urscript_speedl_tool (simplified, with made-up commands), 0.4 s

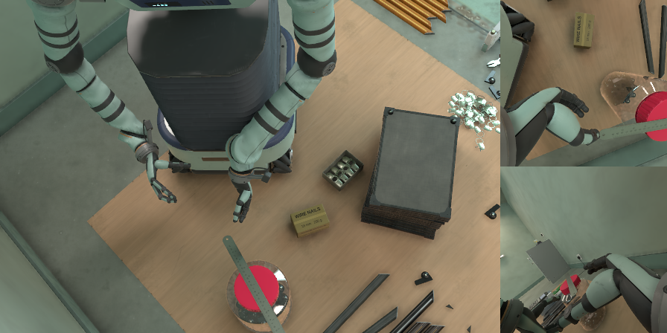R -315 1318 560, 94 12 -33, -33 -7 -94, 81, tips 13 -10 103, 18 89 104, 3 90 105. L -170 1390 480, -31 34 -89, -11 -94 -32, 33, tips 13 -17 104, 18 -63 105, 4 -62 105. Camera 1649, -9 91 41, 100 10 0

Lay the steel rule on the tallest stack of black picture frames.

right: speedl(in_tool([0.000, 0.000, 0.000, 0.00, 0.00, 0.00]), a=5)
right: rq_move(0)
right: set_thumb([0.000, 0.000, 0.000])
right: set_index([0.000, 0.000, 0.000])
right: set_middle([0.000, 0.000, 0.000])
left: speedl(in_tool([-0.001, 0.013, 0.098, 0.00, 0.00, 0.00]), a=5)
left: rq_move(152)
left: set_thumb([0.000, 0.000, 0.000])
left: set_index([0.000, 0.003, 0.000])
left: set_middle([0.000, 0.005, 0.000])
